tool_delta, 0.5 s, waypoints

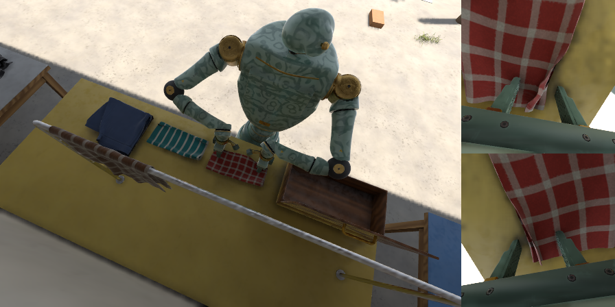R 14 1059 475, -2 100 -6, -37 -6 -93, 58. L 231 1059 392, -2 100 -6, 37 6 93, 59. Base. Camera 1073, 6 92 40, 100 -6 0

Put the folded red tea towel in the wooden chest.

R500502502500501500483 L499499503500500500483 B500500500
